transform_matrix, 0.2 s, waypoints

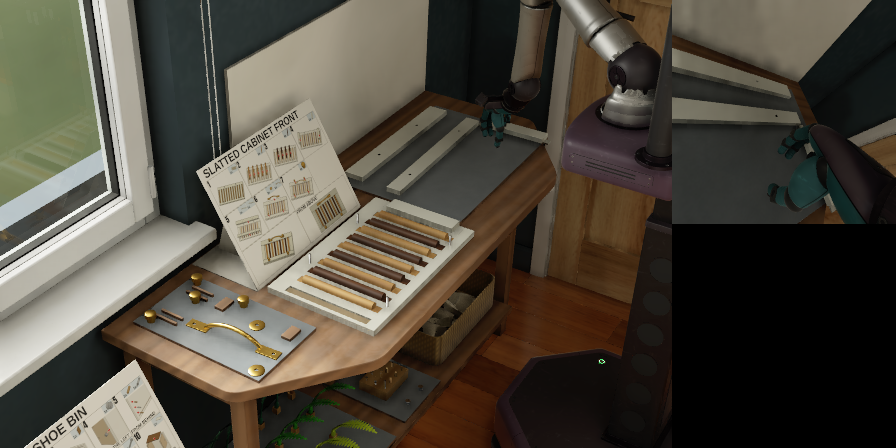R 480 -222 66, 2 -1 -100, 78 -63 3, 44, tips 15 17 124, 24 76 125, 7 77 125, -10 40 66, -21 39 60. Base. Camera -543 1997 1382, 48 -69 -55, -83 -56 -1
matrix: 0.628 0.778 0.024 0.480 0.778 -0.628 -0.014 -0.222 0.004 0.028 -1.000 0.066; gripper: 0.044; thumb: 0.015 0.017 0.124; index: 0.024 0.076 0.125; middle: 0.007 0.077 0.125; ring: -0.010 0.040 0.066; little: -0.021 0.039 0.060
base: 0.000 0.000 0.000

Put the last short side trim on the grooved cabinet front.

matrix: 0.776 0.631 0.020 0.480 0.631 -0.776 -0.019 -0.257 0.003 0.027 -1.000 0.066; thumb: 0.015 0.018 0.124; index: 0.024 0.077 0.125
